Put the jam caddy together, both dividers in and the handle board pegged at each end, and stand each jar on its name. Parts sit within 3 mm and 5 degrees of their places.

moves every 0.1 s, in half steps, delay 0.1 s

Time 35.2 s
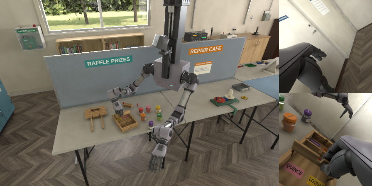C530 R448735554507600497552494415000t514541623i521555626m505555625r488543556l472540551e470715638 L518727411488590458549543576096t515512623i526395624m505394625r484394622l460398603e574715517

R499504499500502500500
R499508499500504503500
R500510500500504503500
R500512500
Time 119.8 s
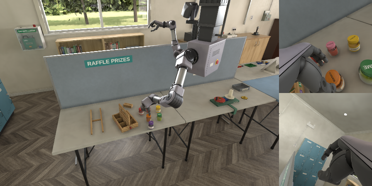C530 R526562691422561484438422508015t515525624i522568626m505543574r489540566l473538559e600622664 L515730553520598506530500405058t515489624i524416625m505416625r489460566l473462560e554642470

hold
hold
L497516500t500498500i500502500m500502500
L497532500501500501500t500495500i500505500m500505500
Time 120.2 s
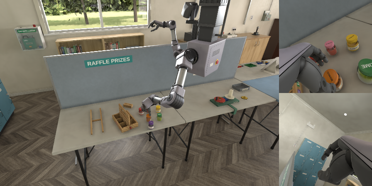C530 R526562691422561484438422508015t515525624i522568626m505543574r489540566l473538559e600622664 L515730553520598506530500405058t515489624i524416625m505416625r489460566l473462560e555644471

L500536500t500492500i499508500m500508500
L500532500t500490500i499510500m500510500
L500518500t500498500i500503500m500501500
L500506500t500496499i500501499m500501499r500500499l500500499
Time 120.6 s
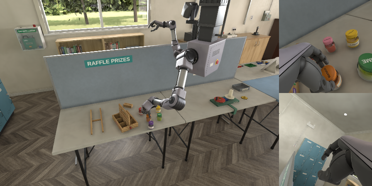C530 R526562691422561484438422508015t515525624i522568626m505543574r489540566l473538559e600622664 L515737553519598507530500405040t515481625i523426626m505426625r489460566l473462560e559650475

Lt500491498i500503499m500503498r500500497l500500497
Lt501484497i500507499m500507498
Lr500500497l500500497
L499496501t501485497i499509499m500508499r500500497l500500498
